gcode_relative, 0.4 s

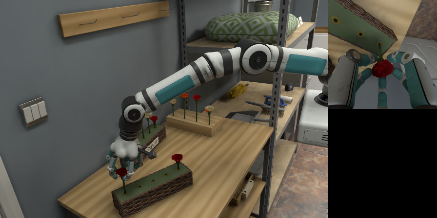R 692 492 172, 25 13 -96, 71 66 27, 41, tips 0 -28 146, 26 -9 146, 17 23 147, -17 24 146, -28 -9 147. Base. Camera 144 1067 744, 48 -78 -40, -87 -49 -8

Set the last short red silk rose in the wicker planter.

G91 G1 X2.5 Y1.3 Z-30.2 A-0.3 B0.8 C-0.1 S26.3
